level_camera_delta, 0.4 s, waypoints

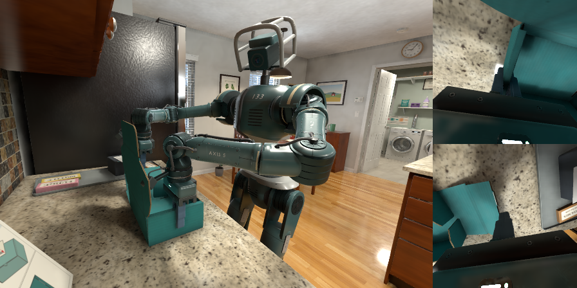R -301 258 787, -8 99 12, -55 -15 82, 0. L -91 309 477, 0 100 -1, -56 1 83, 8. Base. Camera 1266, 1 19 98, 100 -3 0

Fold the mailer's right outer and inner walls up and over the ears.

R514474478491500495501 L502511499499500498492 B500500500
